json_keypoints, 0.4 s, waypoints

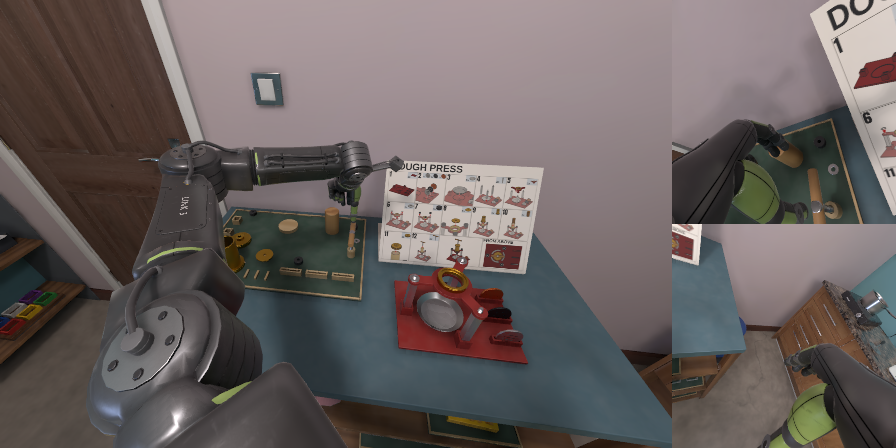R 423 -294 251, 0 0 -100, 100 0 0, 96, tips 15 -12 123, 21 106 124, 4 106 125, -13 107 122, -28 104 102. L 484 506 158, 3 -1 -100, -46 -89 -1, 67, tips 15 -6 125, 24 -88 126, 6 -88 125, -10 -41 66, -22 -39 59. Base. Head 51 38. Camera 76 67 574, 50 61 -62, 77 -63 0
{"right": {"points": [422.8, -294.4, 371.4, 364.6, -294.3, 251.5, 480.6, -294.4, 251.3], "thumb": [15.0, -12.0, 123.1], "index": [21.1, 105.6, 124.2], "middle": [4.0, 106.3, 125.3], "ring": [-12.5, 106.7, 121.6], "little": [-28.1, 104.4, 102.2]}, "left": {"points": [479.6, 507.2, 277.8, 463.4, 467.5, 157.7, 503.7, 544.1, 158.1], "thumb": [15.2, -6.3, 124.5], "index": [23.6, -88.0, 125.5], "middle": [6.0, -87.8, 125.2], "ring": [-9.6, -40.5, 66.0], "little": [-21.6, -39.5, 59.5]}, "base": [0.0, 0.0, 0.000], "head": [0.886, 0.665]}

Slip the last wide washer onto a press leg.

{"right": {"points": [422.8, -294.1, 371.4, 364.7, -294.1, 251.4, 480.7, -294.1, 251.3]}, "left": {"points": [499.8, 606.7, 240.9, 480.1, 568.8, 120.7, 520.5, 645.5, 121.1], "thumb": [15.4, -5.9, 124.5], "index": [23.7, -88.3, 125.5], "middle": [6.0, -88.1, 125.1], "ring": [-9.5, -40.6, 66.1], "little": [-20.7, -38.9, 59.1]}, "base": [-0.2, 0.1, 0.000]}
